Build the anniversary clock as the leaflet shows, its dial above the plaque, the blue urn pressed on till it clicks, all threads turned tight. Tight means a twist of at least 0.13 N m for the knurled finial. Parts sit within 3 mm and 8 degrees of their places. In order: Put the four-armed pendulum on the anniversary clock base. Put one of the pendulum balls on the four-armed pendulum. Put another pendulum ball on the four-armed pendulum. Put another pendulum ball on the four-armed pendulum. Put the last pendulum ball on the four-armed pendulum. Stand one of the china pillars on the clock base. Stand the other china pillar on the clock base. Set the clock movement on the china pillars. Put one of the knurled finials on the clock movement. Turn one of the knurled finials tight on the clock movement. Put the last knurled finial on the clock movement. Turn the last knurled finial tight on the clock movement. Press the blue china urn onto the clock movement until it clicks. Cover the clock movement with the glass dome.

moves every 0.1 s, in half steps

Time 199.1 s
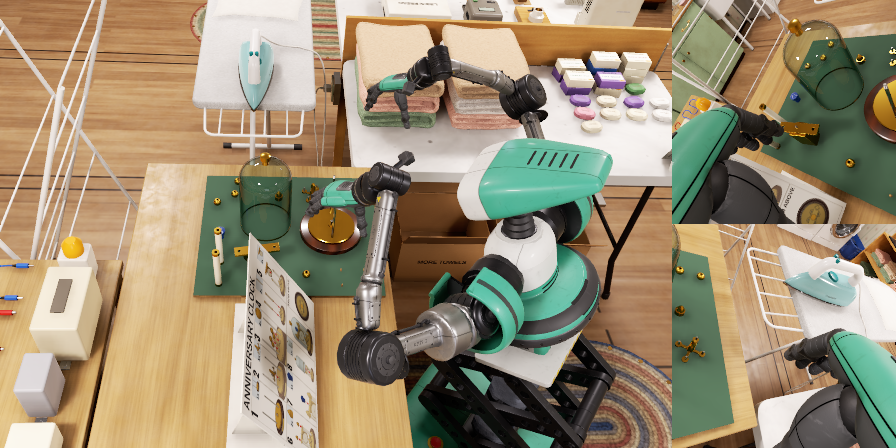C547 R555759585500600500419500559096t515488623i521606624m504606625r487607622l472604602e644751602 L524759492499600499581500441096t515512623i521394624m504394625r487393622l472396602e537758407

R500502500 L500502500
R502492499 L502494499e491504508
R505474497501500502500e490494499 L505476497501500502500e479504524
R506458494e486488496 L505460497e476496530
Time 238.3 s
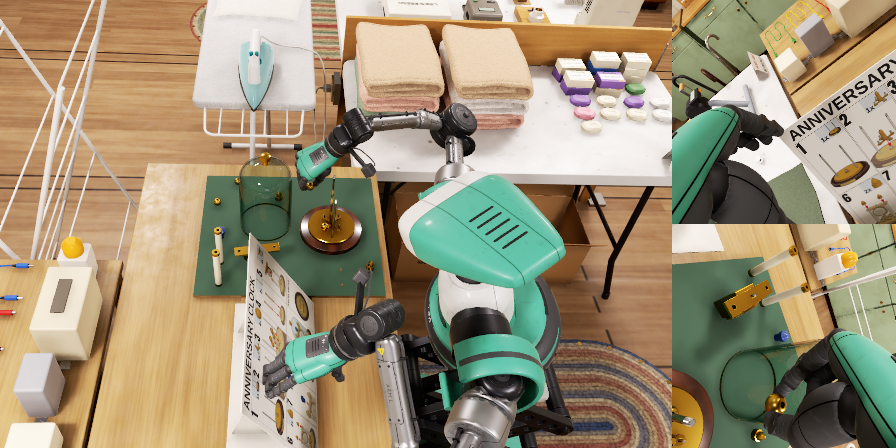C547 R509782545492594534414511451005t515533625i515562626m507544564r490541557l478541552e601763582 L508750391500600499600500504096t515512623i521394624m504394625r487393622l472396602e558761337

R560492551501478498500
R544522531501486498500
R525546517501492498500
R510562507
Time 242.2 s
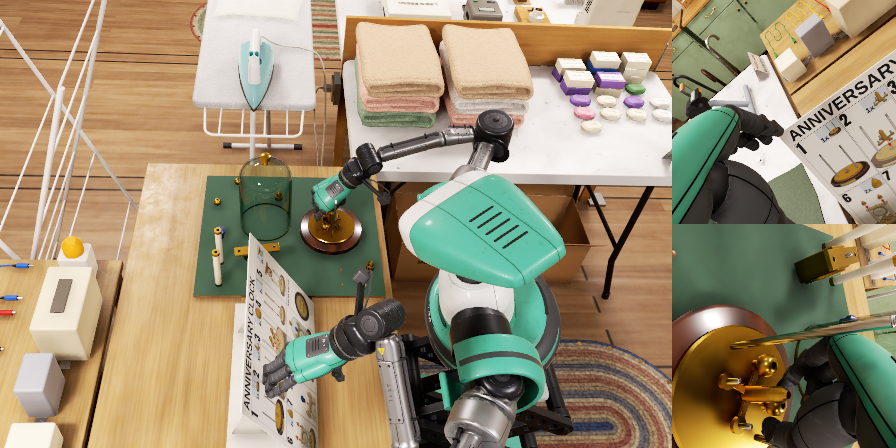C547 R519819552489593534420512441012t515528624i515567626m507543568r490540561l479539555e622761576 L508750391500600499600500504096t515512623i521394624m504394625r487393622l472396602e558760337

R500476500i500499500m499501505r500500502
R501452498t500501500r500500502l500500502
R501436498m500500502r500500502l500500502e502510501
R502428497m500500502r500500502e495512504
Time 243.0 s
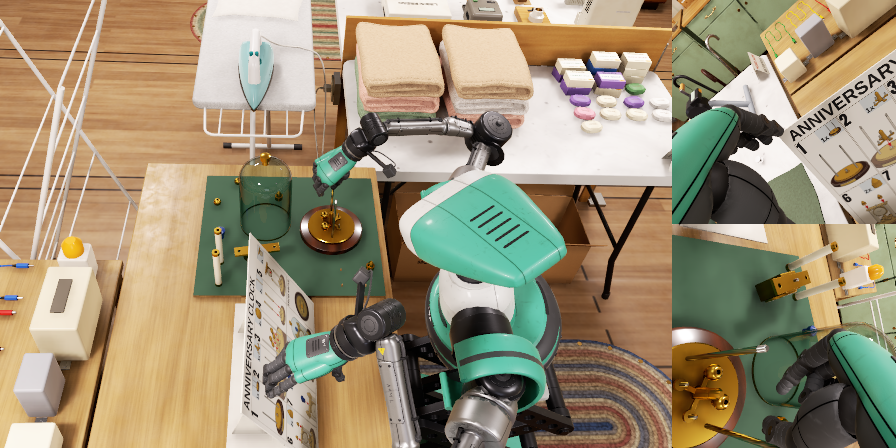C547 R519792551489593534420512441011t515528624i516566626m506543574r490540566l479539560e619764577 L508750391500600499600500504096t515512623i521394624m504394625r487393622l472396602e559760336

R502424497
R501426498500500500500t500496500i500502500
R489430505499498502500
R475436517501496503500t500497500
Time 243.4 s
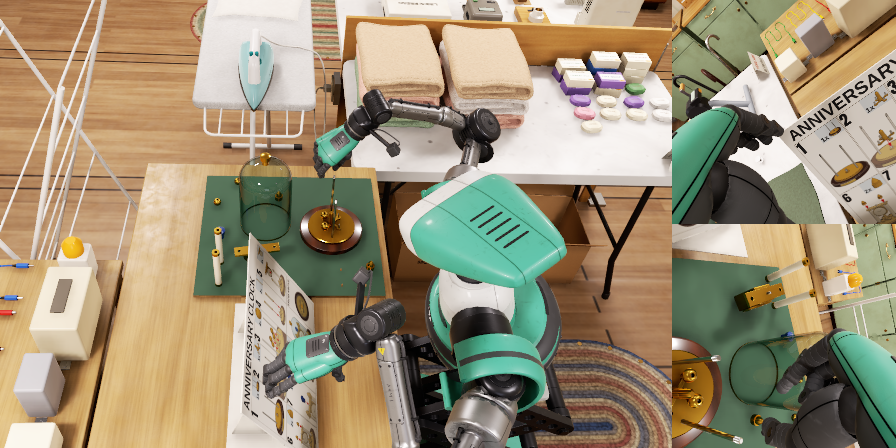C547 R519778550488593534420512441013t515527624i516567626m506543574r490540566l479539560e611763580 L508750391500600499600500504096t515512623i521394624m504394625r487393622l472396602e559760336

R449450538501494506500i499501500
R428466555502492508500
R417488565502490511500
R413506567503488514500
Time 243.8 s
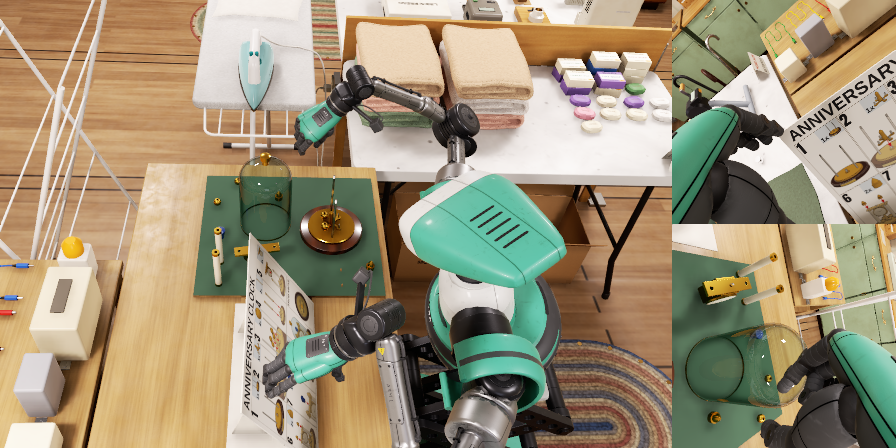C547 R506767559482593533423508437016t515525624i515568626m506543574r490540566l479539560e599763583 L508750391500600499600500504096t515512623i521394624m504394625r487393622l472396602e559760336

R413522567503486514500
R415536566504486515500
R418548563503488517500
R421558561502488516500
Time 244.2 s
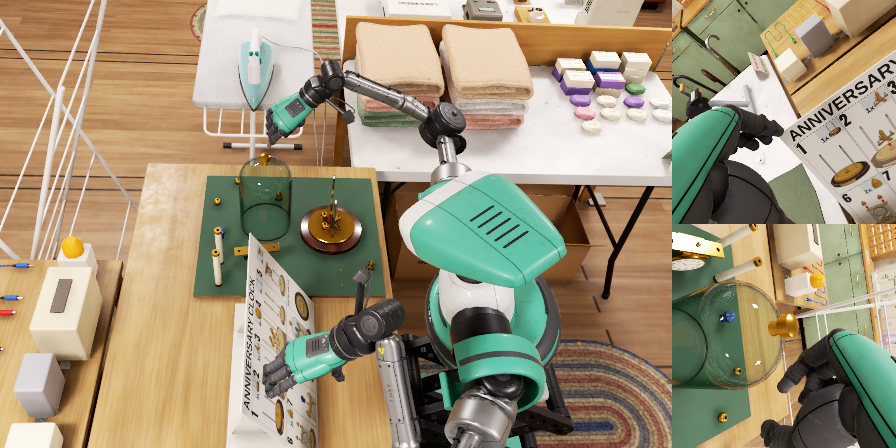C547 R484773574469589532430501428016t515525624i515568626m506543574r490540566l479539560e590764583 L508750391500600499600500504096t515512623i521394624m504394625r487393622l472396602e559760336

R427566560502488516500
R432576556502488516500
R441586550502490516500
R451594542501492513500
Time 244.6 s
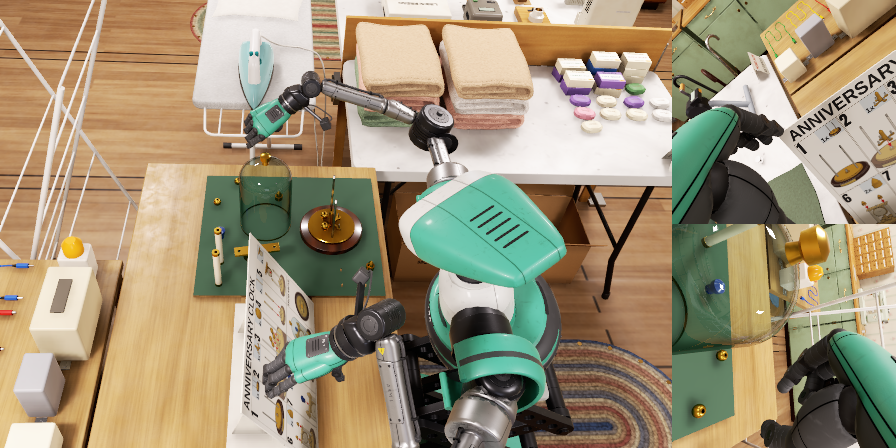C547 R469789585457586529437494423016t515525624i515568626m506543574r490540566l479539560e584766583 L508750391500600499600500504096t515512623i521394624m504394625r487393622l472396602e559760336

R467592528502494508500
R482588517501496506500
R494580508
R501572506
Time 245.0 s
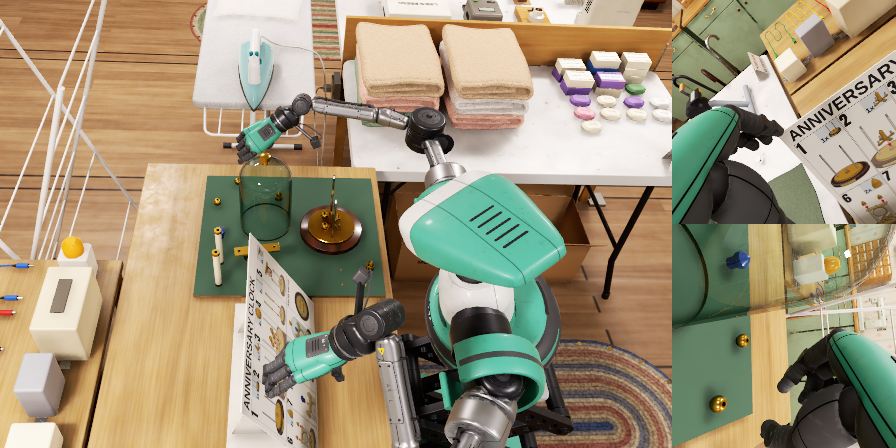C547 R463805588453584527440492420016t515525624i515568626m506543574r490540566l479539560e581768583 L508750391500600499600500504096t515512623i521394624m504394625r487393622l472396602e559760336

R502564504
R502554501
R502532501
hold
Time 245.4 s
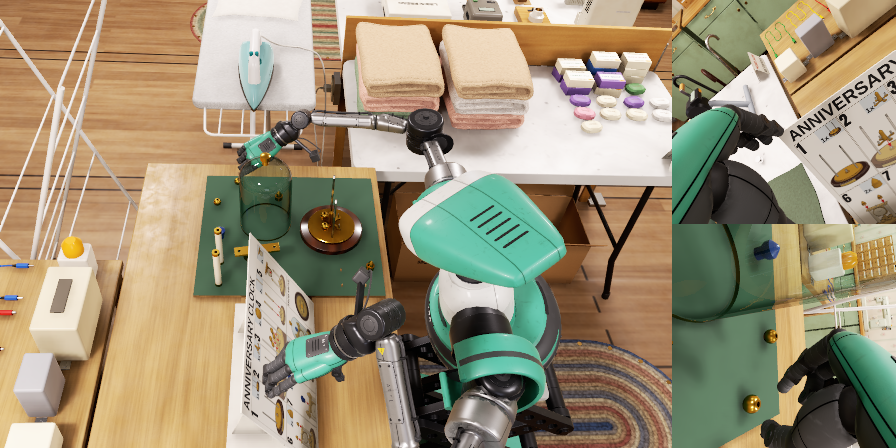C547 R463818589453584527440492421016t515525624i515568626m506543574r490540566l479539560e581769583 L508750391500600499600500504096t515512623i521394624m504394625r487393622l472396602e559760336

R502502501
hold
hold
hold
R488520499
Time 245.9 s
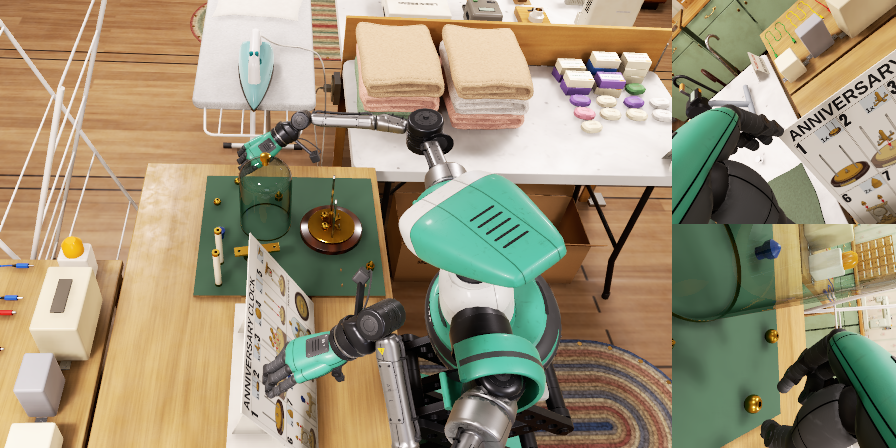C547 R463818589453584527440492421016t515525624i515568626m506543574r490540566l479539560e581769583 L508750391500600499600500504096t515512623i521394624m504394625r487393622l472396602e559760336

R478538500
R474546502
R478542507
R487530506
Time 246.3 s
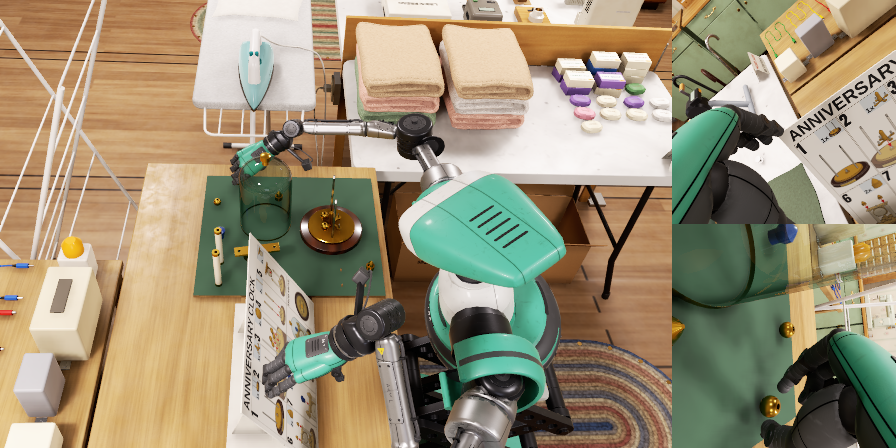C547 R458827589453584527440492421016t515525624i515568626m506543574r490540566l479539560e575772582 L508750391500600499600500504096t515512623i521394624m504394625r487393622l472396602e559760336

R495520504
hold
R502506501
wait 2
R502504501
hold
R502506501
